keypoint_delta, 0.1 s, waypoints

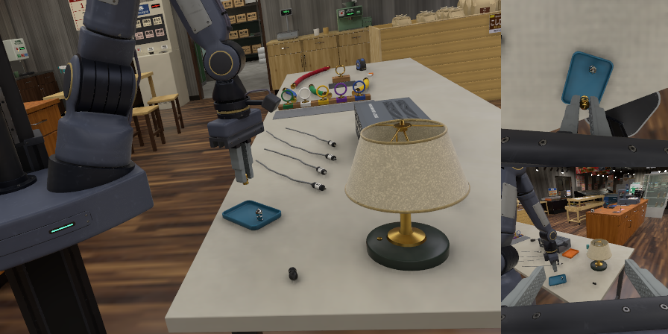R -378 -46 417, 88 17 44, 45 -5 -89, 110. L -57 287 787, 0 100 0, -61 0 -79, 12. Camera 1141, -5 33 94, 99 15 0

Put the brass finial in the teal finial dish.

R501500501499500500499500500 L487546513507499507492499488
